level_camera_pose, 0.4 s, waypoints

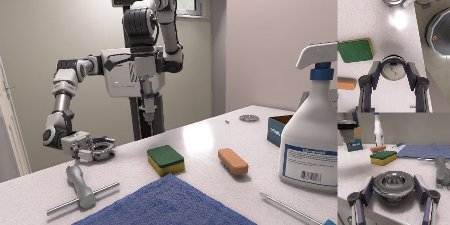R -205 237 525, 86 0 -52, -52 1 -86, 71. L -68 128 568, 1 100 0, -26 0 97, 48. Camera 262, -2 26 97, 100 6 0
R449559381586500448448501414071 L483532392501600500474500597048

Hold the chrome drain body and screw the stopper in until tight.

R449559381586500448448501414061 L454534383500600500449500586038
